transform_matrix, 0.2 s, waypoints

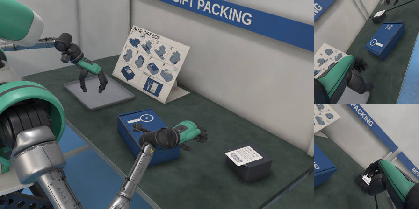R 549 -292 155, 57 -2 -82, 82 13 56, 27, tips 15 26 125, 21 67 125, 4 67 125, -13 67 122, -27 69 110. L 456 194 170, 0 1 -100, -82 57 0, 46, tips 15 -17 124, 21 -77 125, 4 -77 125, -12 -77 122, -27 -80 109. Base. Camera -160 -898 817, 58 65 -49, 77 -64 6
right matrix: -0.092 0.820 0.565 0.549 0.992 0.127 -0.023 -0.292 -0.090 0.559 -0.824 0.155; gripper: 0.027; thumb: 0.015 0.026 0.125; index: 0.021 0.067 0.125; middle: 0.004 0.067 0.125; ring: -0.013 0.067 0.122; little: -0.027 0.069 0.110
left matrix: -0.568 -0.823 0.001 0.456 -0.823 0.568 0.005 0.194 -0.005 0.002 -1.000 0.170; gripper: 0.046; thumb: 0.015 -0.017 0.124; index: 0.021 -0.077 0.125; middle: 0.004 -0.077 0.125; ring: -0.012 -0.077 0.122; little: -0.027 -0.080 0.109
base: 0.000 0.000 0.000

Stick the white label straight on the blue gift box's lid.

right matrix: 0.033 0.746 0.665 0.568 0.996 0.027 -0.080 -0.314 -0.077 0.665 -0.743 0.144; gripper: 0.023; thumb: 0.015 0.027 0.125; index: 0.021 0.066 0.125
left matrix: -0.568 -0.823 0.002 0.456 -0.823 0.568 0.005 0.194 -0.005 0.001 -1.000 0.170; ring: -0.012 -0.078 0.122
